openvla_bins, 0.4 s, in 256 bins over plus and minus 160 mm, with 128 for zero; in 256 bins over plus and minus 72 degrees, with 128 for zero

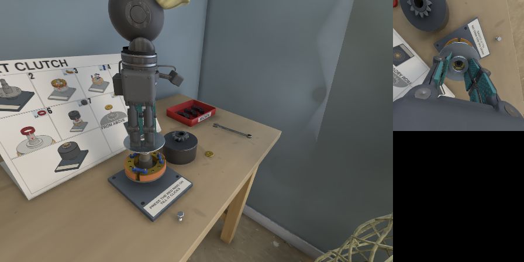R -120 5 418, -10 86 51, 12 51 -85, 40. Camera 375, 10 -86 -50

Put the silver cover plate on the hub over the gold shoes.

127 134 131 128 128 128 79
